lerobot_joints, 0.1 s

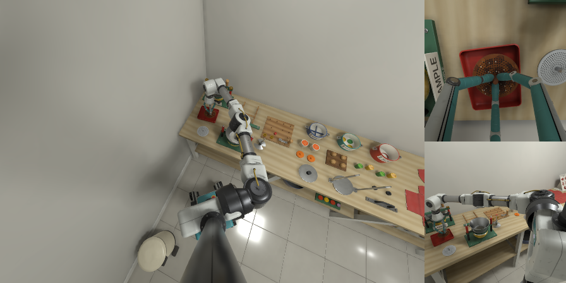R joints 77 19 -67 26 -112 86 78, 744 -240 868, 0 0 -100, -29 96 0, 7, tips 0 -9 201, 9 5 200, -8 5 201. Torso joints 391. Camera 51 -26 1892, 38 -13 -92, -32 -95 0
{"j1.pos": 77.1, "j2.pos": 19.4, "j3.pos": -67.4, "j4.pos": 26.0, "j5.pos": -111.9, "j6.pos": 85.6, "j7.pos": 77.7, "grip.pos": 4, "thumb_x.pos": 0.0, "thumb_y.pos": -9.4, "thumb_z.pos": 200.6, "index_x.pos": 9.4, "index_y.pos": 4.6, "index_z.pos": 199.9, "middle_x.pos": -8.4, "middle_y.pos": 5.2, "middle_z.pos": 200.7, "t1.pos": 391.0}

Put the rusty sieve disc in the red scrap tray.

{"j1.pos": 76.7, "j2.pos": 16.9, "j3.pos": -67.6, "j4.pos": 20.6, "j5.pos": -112.4, "j6.pos": 83.5, "j7.pos": 74.7, "grip.pos": 0, "thumb_x.pos": 0.0, "thumb_y.pos": -1.2, "thumb_z.pos": 198.1, "index_x.pos": -4.7, "index_y.pos": -2.7, "index_z.pos": 194.2, "middle_x.pos": 5.8, "middle_y.pos": -1.6, "middle_z.pos": 195.4, "t1.pos": 391.0}
